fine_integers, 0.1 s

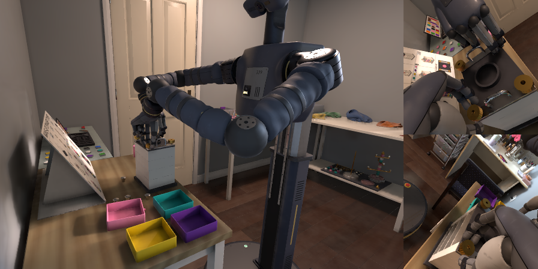R 427 -219 191, 0 0 -100, -26 97 0, 23, tips 14 27 124, 24 66 125, 7 66 125, -10 41 56, -22 41 52. L 493 -86 190, 0 0 -100, -26 97 0, 27, tips 15 -25 125, 24 -68 126, 6 -67 125, -10 -41 57, -22 -40 52. Base. Camera 649 680 437, -41 -87 -26, -91 42 3
42749,-21917,19073,-4098,31121,22,2349,1438,2748,12411,2366,6608,12504,659,6585,12488,-972,4097,5643,-2223,4099,5165,49316,-8556,19001,4049,-31151,-61,2662,1462,-2548,12480,2366,-6768,12570,607,-6651,12463,-1004,-4058,5699,-2194,-4020,5162,0,0,0

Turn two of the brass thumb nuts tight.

42724,-21845,19027,-11123,29358,34,2516,1442,2672,12408,2366,6708,12504,658,6683,12488,-972,3997,6143,-2123,3999,5565,49232,-8593,18985,11206,-29335,-62,2709,1476,-2514,12482,2364,-6793,12569,607,-6751,12563,-1004,-3958,6099,-2094,-3920,5462,5,-1,-2
